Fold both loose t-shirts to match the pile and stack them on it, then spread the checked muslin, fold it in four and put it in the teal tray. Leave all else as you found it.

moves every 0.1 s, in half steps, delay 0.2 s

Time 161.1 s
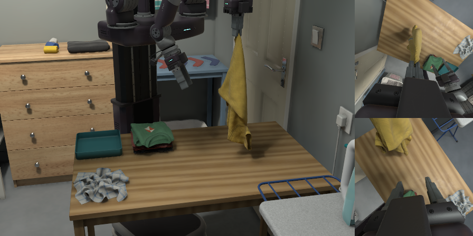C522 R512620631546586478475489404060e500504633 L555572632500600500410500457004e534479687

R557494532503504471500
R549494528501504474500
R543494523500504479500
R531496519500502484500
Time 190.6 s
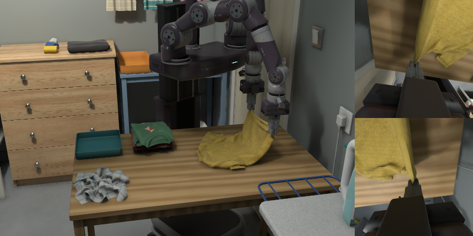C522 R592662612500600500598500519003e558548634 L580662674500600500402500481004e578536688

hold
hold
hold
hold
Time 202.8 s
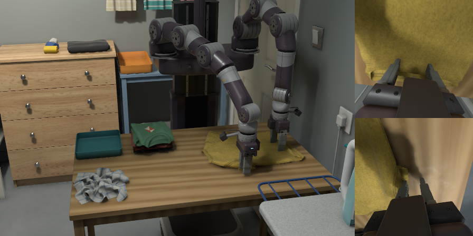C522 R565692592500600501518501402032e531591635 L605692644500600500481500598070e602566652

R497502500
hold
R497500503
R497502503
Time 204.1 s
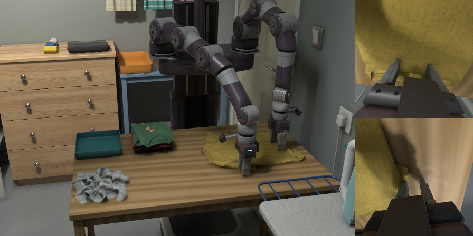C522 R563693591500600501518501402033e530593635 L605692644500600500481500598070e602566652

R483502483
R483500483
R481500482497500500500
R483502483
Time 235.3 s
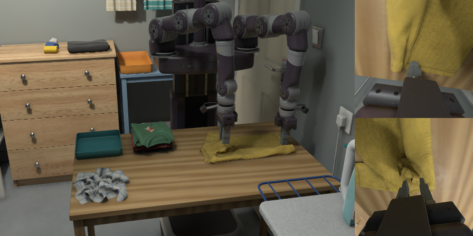C522 R548679630500600500519500402031e537554642 L613690645500600501481499598000e612563646

hold
hold
hold
hold
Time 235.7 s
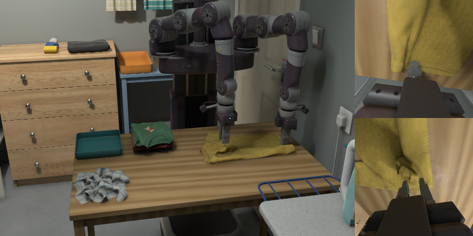C522 R548678629500600500519500402031e535553642 L613690645500600500481500598000e612563646

L497498503
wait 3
L498498496
L499498492
L502498486
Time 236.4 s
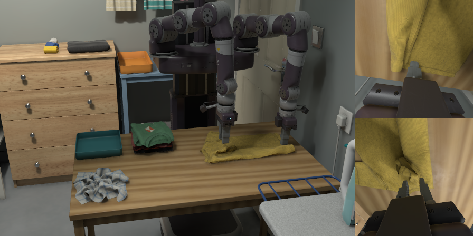C522 R548678629500600500519500402031e536553642 L613690645500600500481500598000e612563646

L503500481
L501500480
L501498480
L504498480
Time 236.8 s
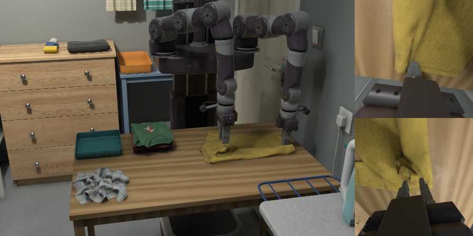C522 R548678629500600500519500402031e536553642 L613691642500600500481500598000e611564646

L503498481498500499500
L500498484
L499498489
L500498494
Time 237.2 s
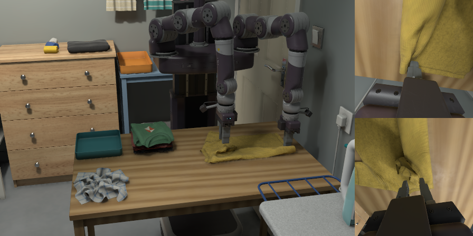C522 R548678629500600500519500402031e536553642 L614691637500600500481500598000e610564645

hold
hold
L501498496
L502498488500500500510
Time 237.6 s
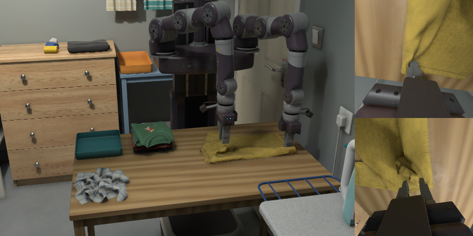C522 R548678629500600500519500402031e536553642 L614691635500600500481500598000e610564645

L502496488500500500506
L499494492
L500484497
L497474503500500500514
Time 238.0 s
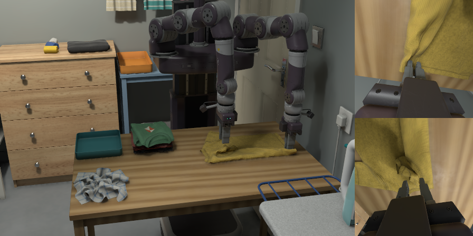C522 R548678629500600500519500402031e536553642 L615691633500600500481500598006e610565645

L495468509
L495468512500500500506
L497472513
L496476515500500500505
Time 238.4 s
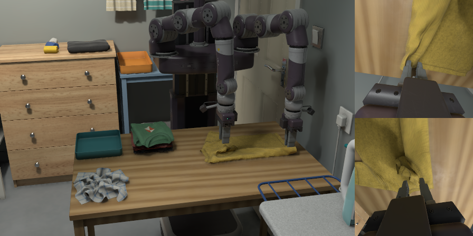C522 R548678629500600500519500402031e536553642 L615686633500600500481500598016e609560646

L496478517
L495478519500500500504
L492480522
L492484522
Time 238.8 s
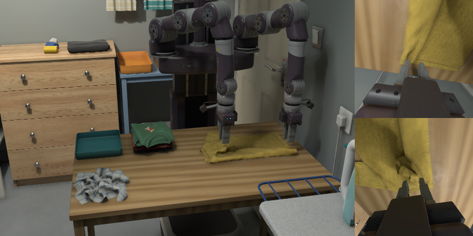C522 R548678629500600500519500402031e536553642 L615681636500600500481500598026e609554647

L496488517
L497490513
hold
L497498503500500500503
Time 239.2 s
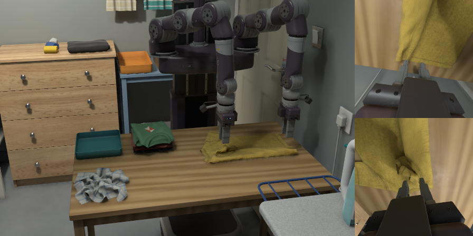C522 R548678629500600500519500402031e536553642 L614677641500600500481500598030e610551649

hold
hold
hold
hold
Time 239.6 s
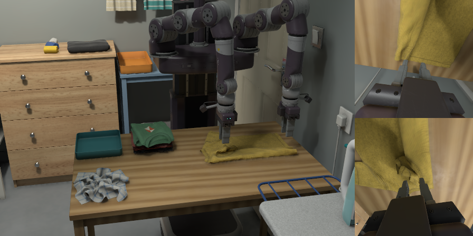C522 R548678629500600500519500402031e536553642 L613677641500600500481500598033e610550649

L490498497
R501500498 L479498490500500500496
R503500497 L468498486
R504500495 L460500482500500500497
R505500494 L457504480
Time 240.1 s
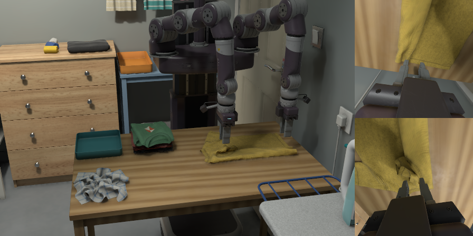C522 R548678628500600500519500402031e536553642 L611677640500600500481500598029e608550648

R505502494 L456506478500500500497
R505502494 L456508478
R504502495 L457510482
R504502495 L460510482
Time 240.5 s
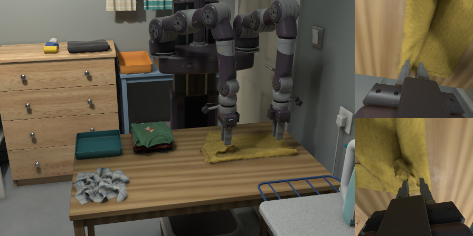C522 R550679627500600500519500402031e536554641 L601678635500600500481500598023e599552645

R507502495 L463512482500500500495
R507502495 L466516485
R505504497 L469522487
R504504495 L473528488
